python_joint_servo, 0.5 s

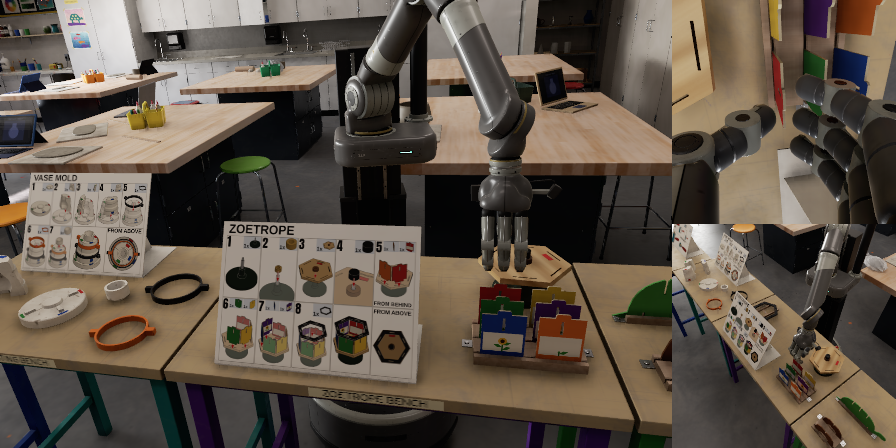R joints -31 38 -8 99 -8 41 29, 615 242 179, 15 1 -99, 95 -29 14, 14, tips 0 -19 176, 30 18 178, 0 18 178, -30 18 178. Torso joints 884. Base. Camera 1516 -49 673, -91 -5 -40, -2 100 -7
arm.servo_j([-0.540, 0.660, -0.134, 1.732, -0.141, 0.712, 0.513])
arm.gripper.move(0.014)
arm.move_thumb(0.000, -0.019, 0.176)
arm.move_index(0.030, 0.018, 0.178)
arm.move_middle(0.000, 0.018, 0.178)
arm.move_ring(-0.030, 0.018, 0.178)
torso.move(0.884)
base.move(0.000, 0.000, 0.000)

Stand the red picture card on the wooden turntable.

arm.servo_j([-0.528, 0.716, -0.126, 1.680, -0.184, 0.749, 0.439])
arm.gripper.move(0.015)
arm.move_thumb(0.000, -0.020, 0.176)
arm.move_index(0.030, 0.017, 0.178)
arm.move_middle(0.000, 0.018, 0.179)
arm.move_ring(-0.030, 0.017, 0.178)
